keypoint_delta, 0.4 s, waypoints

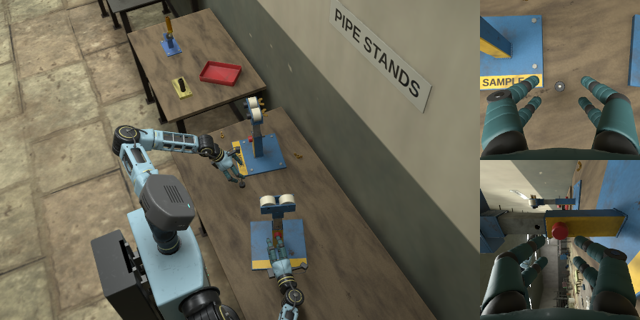R 0 1492 817, -24 1 97, 0 100 -1, 41, tips 18 -29 131, 19 28 131, -19 29 131, -19 -28 131. L -136 1507 1178, 49 87 7, 15 0 -99, 60, tips 18 38 131, 19 -38 131, -19 -38 131, -19 38 131. Base. Camera 2375, -6 77 63, 100 8 0

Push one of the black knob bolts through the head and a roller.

R500500500500504500500495500t500500500i500500500m500500500r500500500 L507510501495499530504499471t500484500i500517500m500517500r500483500 B500500500
